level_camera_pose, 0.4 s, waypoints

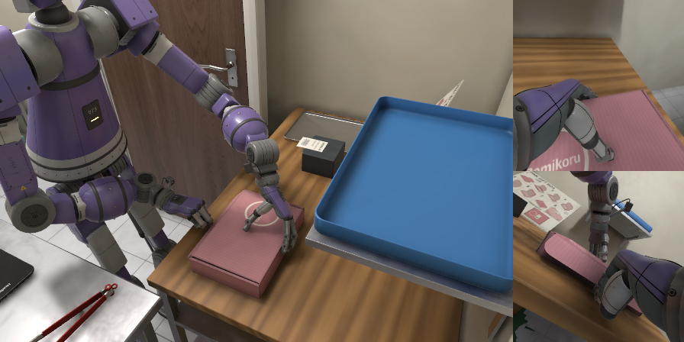R -165 804 771, 54 79 -27, 71 -61 -36, 0, tips 21 44 80, 18 44 123, 6 44 74, -10 40 66. L -11 763 688, -45 79 -41, -86 -25 44, 96, tips 12 8 122, 21 -106 124, 4 -108 125, -13 -109 121. Base. Camera 818, -3 62 79, 100 4 0
R459701443554579473571439464000t500500500i500500500m500500500r500500500 L497691422455579459414475544096t500500500i500500500m500500500r500500500 B500500500

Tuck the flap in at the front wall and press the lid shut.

R461697441557577471568436465000i499505502 L498688422447576463418463542096t503505500m500503501r500503501
